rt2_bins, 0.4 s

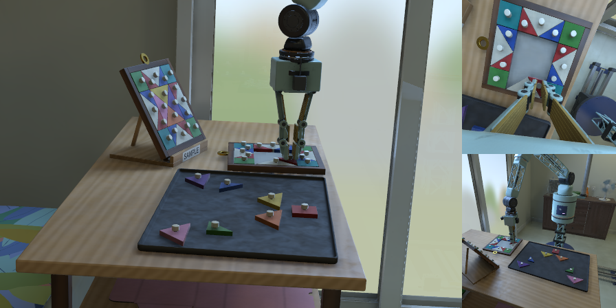R 783 -304 809, 0 0 -100, -98 -18 0, 13. Camera 863 1669 1293, 4 -97 -25, -100 -5 4

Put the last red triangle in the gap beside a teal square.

0 127 130 124 128 128 128 219
